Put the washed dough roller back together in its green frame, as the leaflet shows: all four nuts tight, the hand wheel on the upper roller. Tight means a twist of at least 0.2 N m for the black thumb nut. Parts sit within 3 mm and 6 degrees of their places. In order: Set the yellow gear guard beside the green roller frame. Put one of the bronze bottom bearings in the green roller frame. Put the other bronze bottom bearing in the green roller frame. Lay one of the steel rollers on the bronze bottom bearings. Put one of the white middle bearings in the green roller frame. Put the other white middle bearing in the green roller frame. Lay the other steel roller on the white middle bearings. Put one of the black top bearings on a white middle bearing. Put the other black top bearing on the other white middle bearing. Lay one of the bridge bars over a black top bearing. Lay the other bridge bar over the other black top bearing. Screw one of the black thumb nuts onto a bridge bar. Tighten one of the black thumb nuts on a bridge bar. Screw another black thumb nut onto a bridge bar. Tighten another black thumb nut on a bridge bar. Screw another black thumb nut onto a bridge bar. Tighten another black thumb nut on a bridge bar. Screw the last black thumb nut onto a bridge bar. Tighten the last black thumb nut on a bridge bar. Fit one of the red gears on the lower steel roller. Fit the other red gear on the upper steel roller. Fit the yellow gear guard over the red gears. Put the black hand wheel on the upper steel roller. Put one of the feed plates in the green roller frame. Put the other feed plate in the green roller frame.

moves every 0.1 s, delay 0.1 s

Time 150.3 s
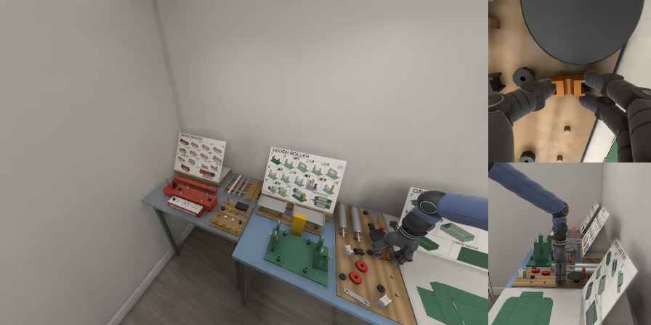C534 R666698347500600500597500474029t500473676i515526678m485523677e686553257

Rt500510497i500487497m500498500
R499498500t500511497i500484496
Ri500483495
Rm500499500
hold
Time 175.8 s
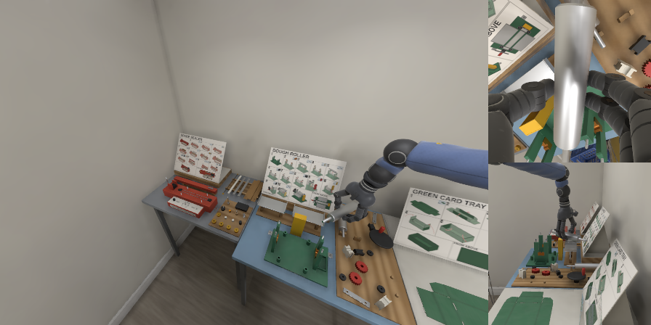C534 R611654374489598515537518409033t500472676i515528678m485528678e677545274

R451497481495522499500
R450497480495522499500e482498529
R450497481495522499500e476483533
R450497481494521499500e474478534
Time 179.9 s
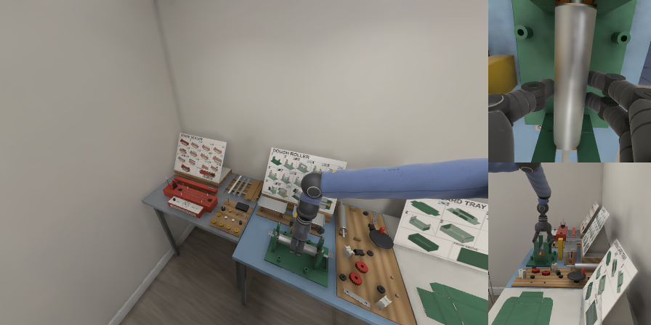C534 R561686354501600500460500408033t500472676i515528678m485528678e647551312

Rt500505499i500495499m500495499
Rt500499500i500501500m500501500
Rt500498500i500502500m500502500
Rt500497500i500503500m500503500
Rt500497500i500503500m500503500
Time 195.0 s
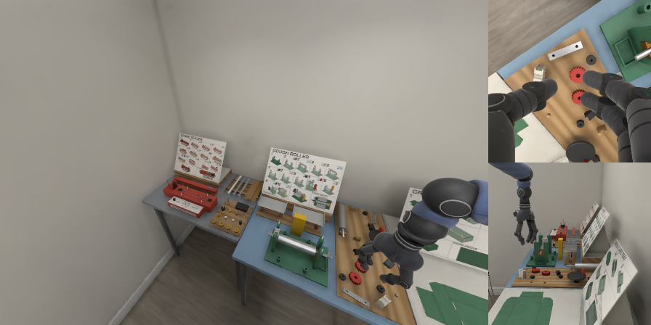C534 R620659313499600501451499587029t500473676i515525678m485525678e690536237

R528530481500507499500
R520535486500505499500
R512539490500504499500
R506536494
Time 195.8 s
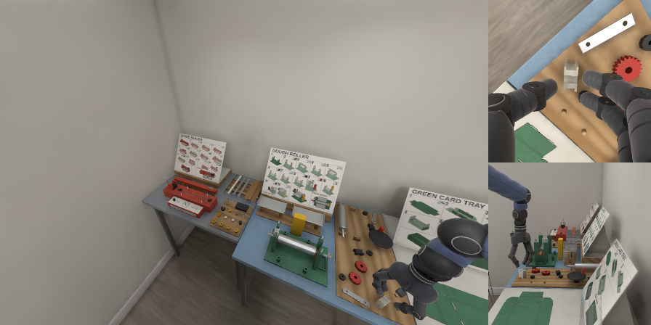C534 R633685304500600500460500592029t500473676i515525678m485525678e693551228

R498498500
hold
hold
R499510500
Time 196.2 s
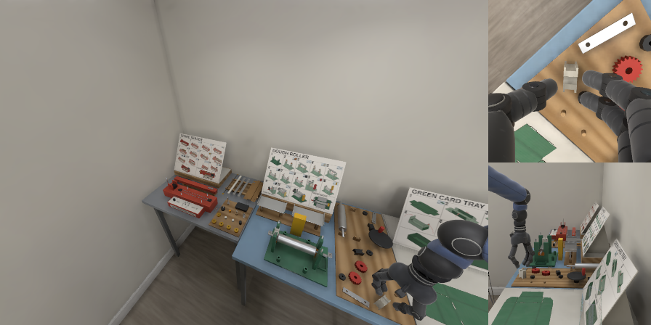C534 R633685304500600500460500592029t500473676i515525678m485525678e693551229

R499521500500500499500e499510508
R499523500e499511508
R499517501e499508506
R499508499e500506500
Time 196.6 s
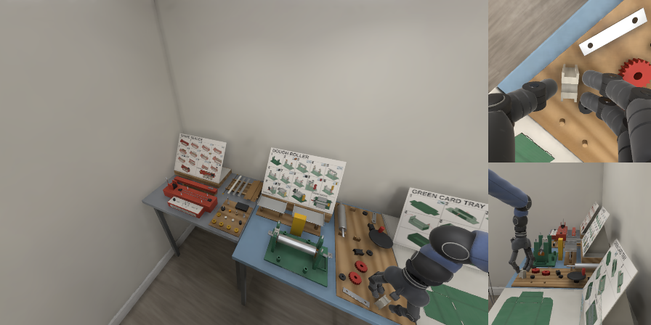C534 R634693305501600500460501592029t500473676i515525678m485525678e693554232

R499501499
hold
hold
Rt500504500i500496500m500496500
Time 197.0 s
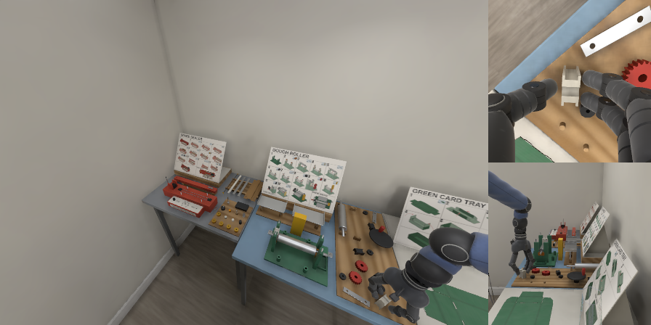C534 R634693305501600500460500592029t500473676i515525678m485525678e693555232

Ri500495500m500495500
Rt500504500i500495500m500495500
Rt500504500i500495500m500495500
Rt500504500i500495500m500495500
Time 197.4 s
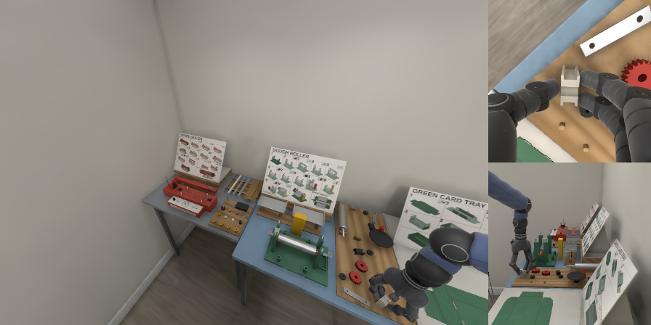C534 R634693305500600500460500592020t500477676i515520678m485521678e693555232

Rt500499500i500499500m500495500
Rt500506498i500495498m500495498
Rt500514495i500490496m500491496
Rt500520491i500486494m500487494
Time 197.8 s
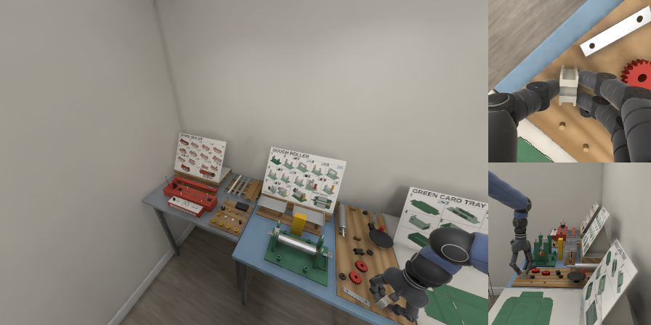C534 R634693305501600500460500592017t500478676i515518678m485518678e693554232

Rt500519492
Ri500485494m500486494
hold
hold
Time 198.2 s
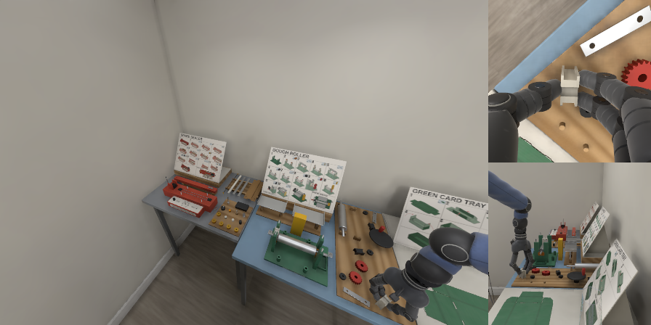C534 R634693305501600500460500592015t500480676i515518678m485518678e693555232

hold
R498497500
R498490500
R499482500
R499478499
R498479498
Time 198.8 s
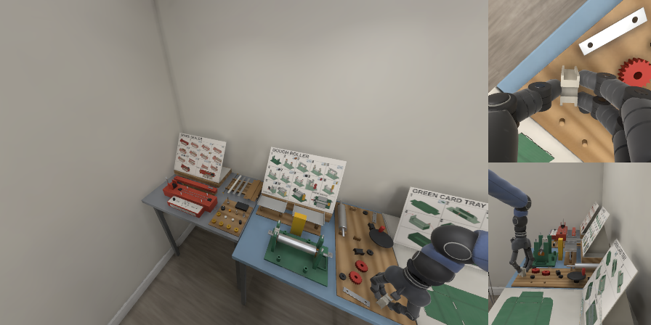C534 R634690305501600500460500592015t500480676i515518678m485518678e693553231

R498487500
R499494501
hold
hold
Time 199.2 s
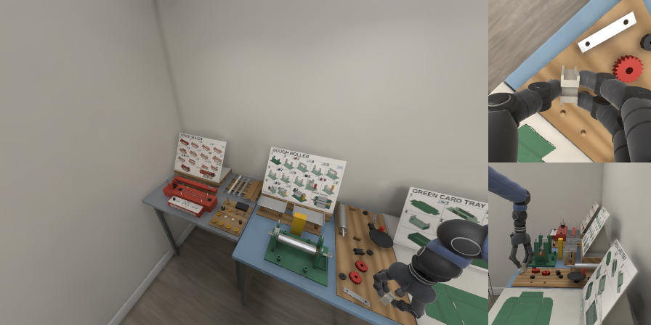C534 R634684305501600500460500592015t500480676i515518678m485518678e693551229

R496488502500499500500
R490478506500496500500e499487505
R479475515500491500500
R469477524500487500500
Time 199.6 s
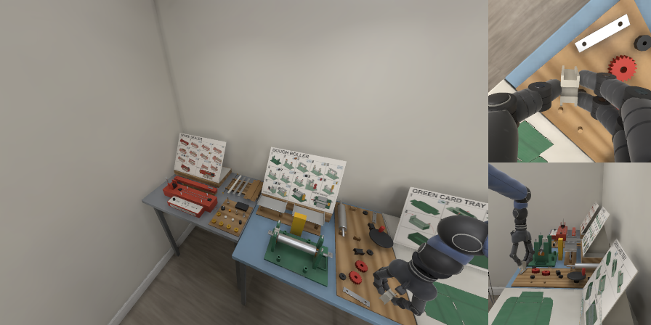C534 R631680307500600501456500590015t500480676i515518678m485518678e692547234

R463479529500485500500
R463479530500485501500e487486542
R463479529500485501500
R463478529500484501500
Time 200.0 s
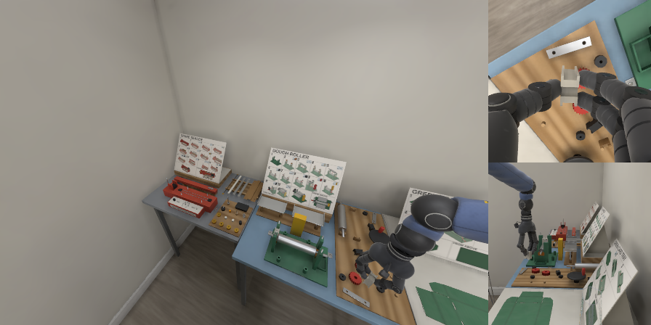C534 R618672317500600500440500580015t500480676i515518678m485518678e688543248

R462479529500484501500
R462480529500484501500e481486540
R463479529500484501500e479483538
R463479529500485501500
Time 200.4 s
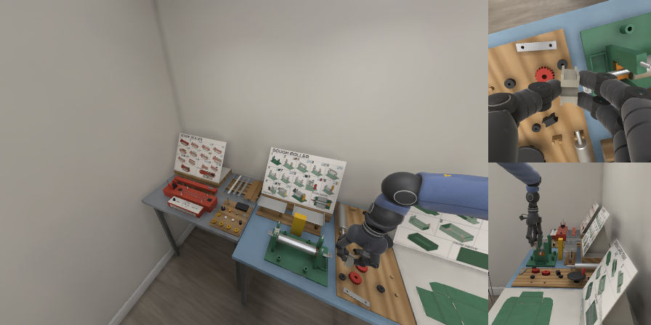C534 R602663330499600500422499563015t500480676i515518678m485518678e680537267

R464480528501485501500
R466484526501486501500
R476497518500490501500
R487508510500495500500e491505515
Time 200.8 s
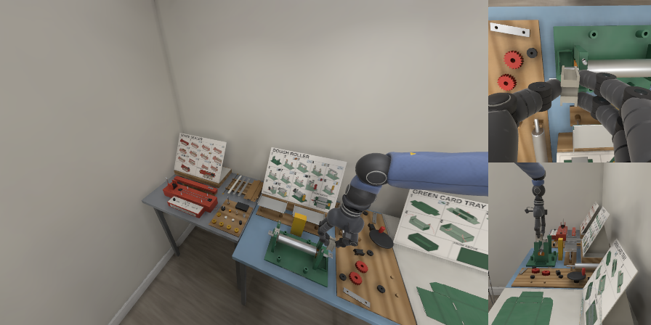C534 R587655342498600500410498544015t500480676i515518678m485518678e670531282

R495508503500498500500
R498502500
hold
R498498499501500500500
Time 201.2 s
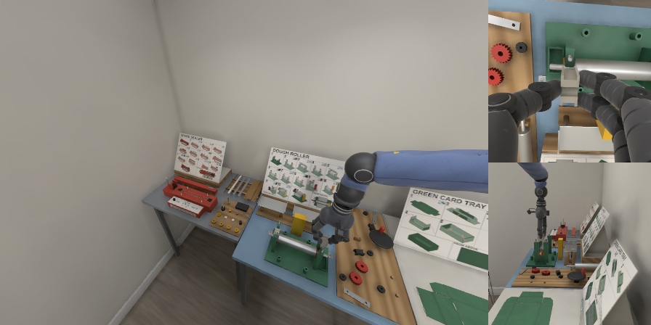C534 R584658345497600499408498540015t500480676i515518678m485518678e667532287

hold
R499499500
R499501500
R499504500501500499500
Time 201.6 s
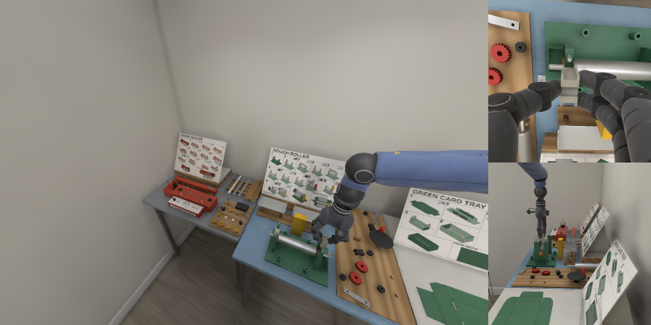C534 R584658345497600500408498540015t500480676i515518678m485518678e667532287

R499504500
R498503500
R498503500
R499504499
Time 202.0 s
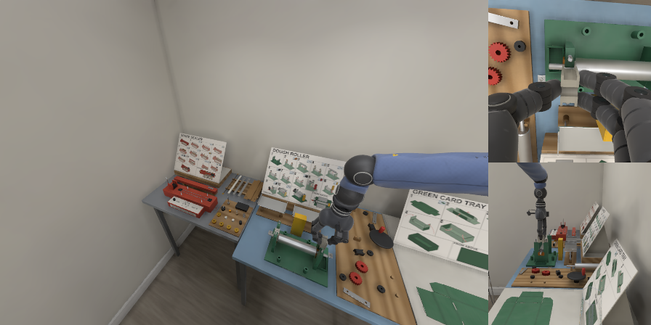C534 R584660345498600501408498540015t500480676i515518678m485518678e667533287

hold
hold
hold
R498510499
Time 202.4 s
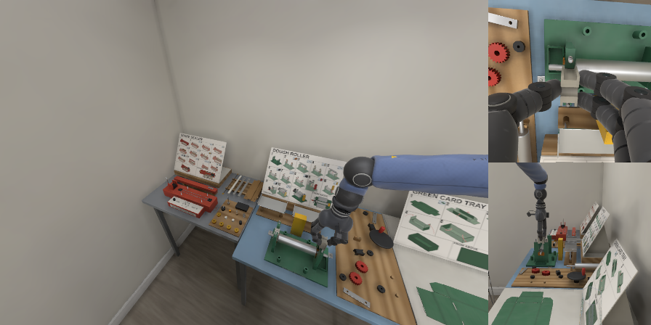C534 R584662345498600501408498540015t500480676i515518678m485518678e667534288

R498522499
R499528500e500519505
R499526500e500516504
R498520499
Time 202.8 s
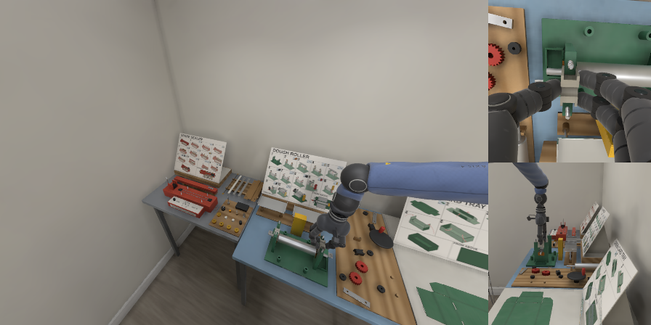C534 R584670345498600500408498540015t500480676i515518678m485518678e667540290

R499513499
R499505499
hold
hold
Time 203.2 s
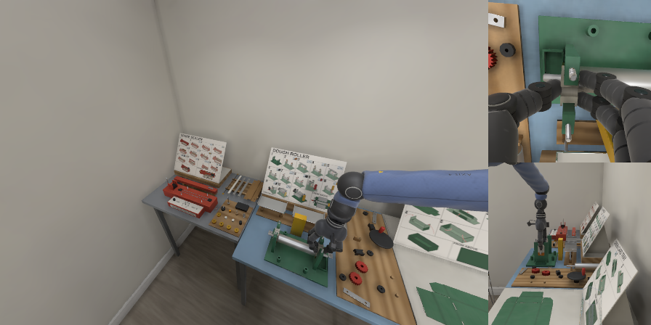C534 R584676345498600501408498540015t500480676i515518678m485518678e666544291

Rt500514495i500489496m500489496
Rt500505499i500496499m500496499
Rt500499500i500501500m500501500
Rt500498500i500502500m500502500
Rt500497500i500503500m500503500
Rt500496500i500504500m500504500
Rt500488500i500513500m500512500
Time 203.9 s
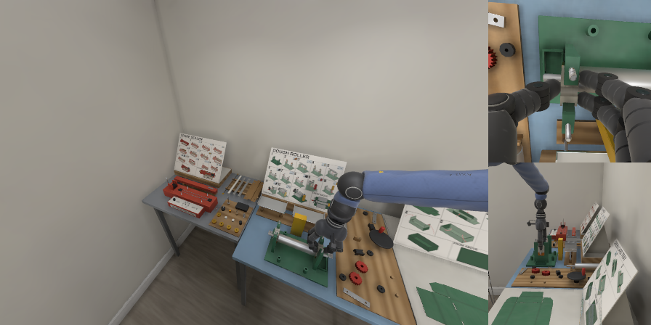C534 R584676345498600501408498540020t500477676i515520678m485520678e666544291

Rt500488500i500513500m500513500
hold
hold
hold
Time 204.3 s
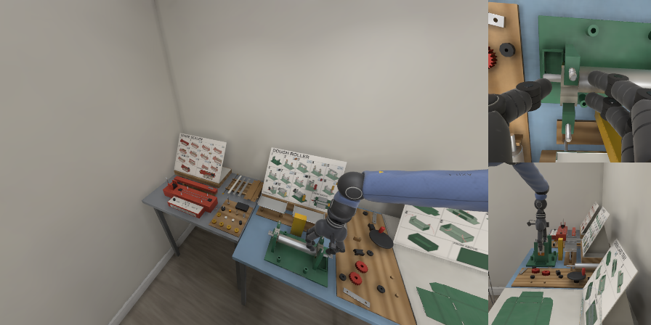C534 R584676345498600501408498540046t500465676i515534678m485534678e666544291

hold
R499497500
R499486500
R498474499
R498464499e501478493
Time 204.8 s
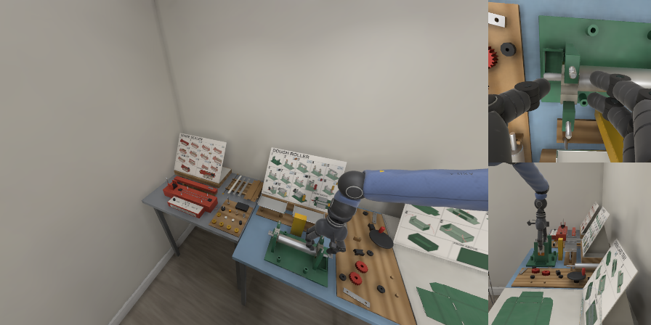C534 R584674345498600501408498540048t500464676i515534678m485534678e667543290

R499458500e500473492
R501455503499495500500e500472491
R505458506499490499500e500472491
R512472512500481498500
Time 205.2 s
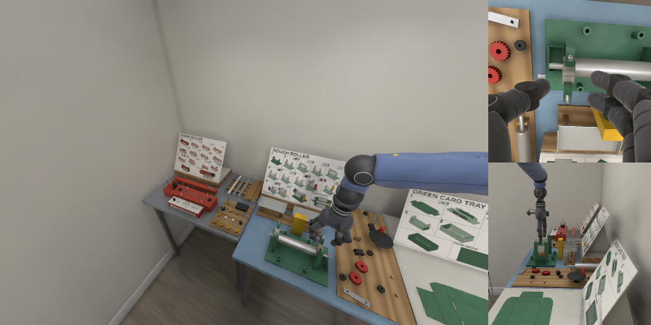C534 R584657345498600501407498537048t500464676i515534678m485535678e667531287

R517485517500472497500
R519495519500469496500
R519498520500468495500e494490505
R519499519501468495500e496492503
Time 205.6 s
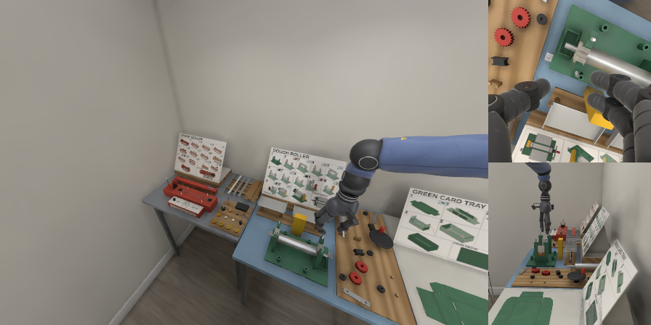C534 R591649352501600501400501501048t500464676i515534678m485535678e666524286

R518498518502468496500e499494499
R519498517503468496500e501494496
R519498518503469496500e502495495
R520499518503469497500e503497494
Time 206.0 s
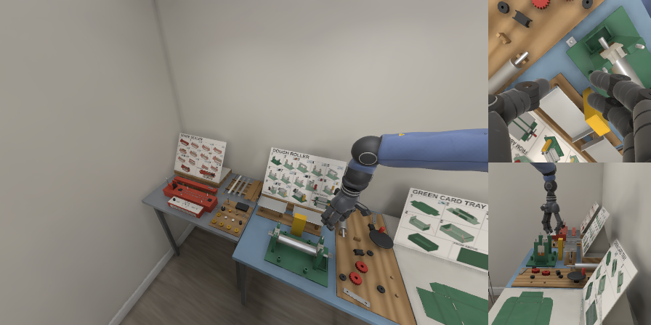C534 R601649361506600505414508450048t500464676i515534678m485535678e664519286

R520499518503468497500
R520498519504468497500
R519498518505468497500
R520498518505468498500e509500486
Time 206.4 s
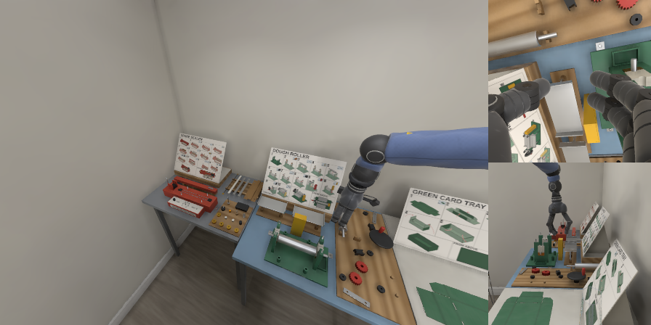C534 R609650369506599511442513420048t500464676i515534678m485535678e666518283

R520498517505468499500e509500486
R519498518505468499500
R520499518505468499500
R521500518505469500500
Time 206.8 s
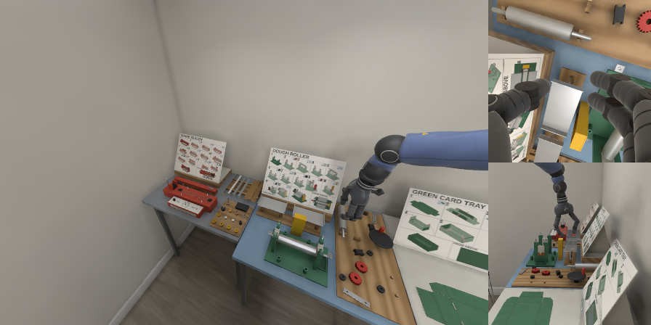C534 R619650378500598520492520402048t500464676i515534678m485535678e670519276

R520499518505469501500e511514488
R520501518505468501500e511520491
R521503519505468501500e508518495
R521506519504468501500e505521501
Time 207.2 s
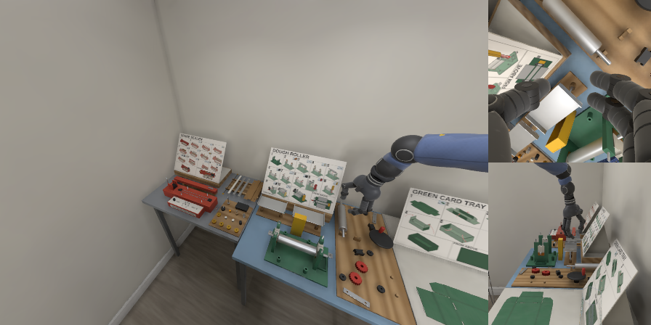C534 R628651387488597523538526411048t500464676i515534678m485535678e674524273

R520510519504468501500e502525508
R520518519504468502500
R520524518504470502500e494525520
R517532516504474502500e493532522
